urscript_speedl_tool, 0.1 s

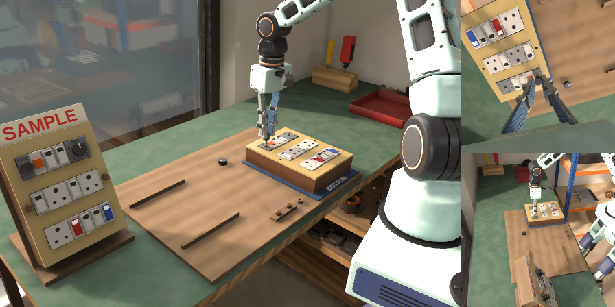R 109 485 1013, 0 100 -1, -77 -1 -64, 17. Base. Camera 611, 1 49 87, 100 -2 0

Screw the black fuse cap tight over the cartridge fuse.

speedl(in_tool([0.004, 0.003, 0.020, 0.00, 0.00, 0.00]), a=5)
rq_move(233)
set_base([0.000, 0.000, 0.00])
